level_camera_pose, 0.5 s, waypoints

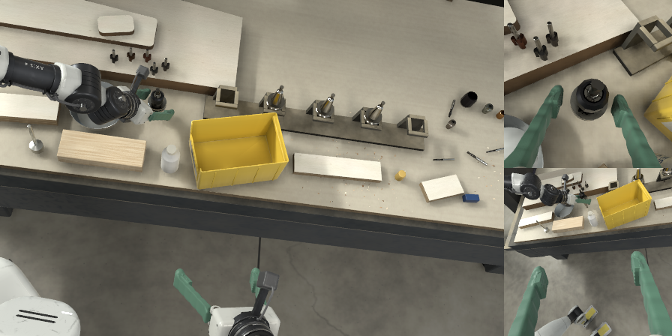R 115 954 230, -21 70 68, 98 19 11, 124. L -22 1324 790, 43 75 51, 76 0 -65, 74. Camera 1397, 16 89 42, 98 -18 0
R529739308479570568598519511124 L494831448543575551576500435074

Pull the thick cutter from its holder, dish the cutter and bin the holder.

L495833448544574551576500435039
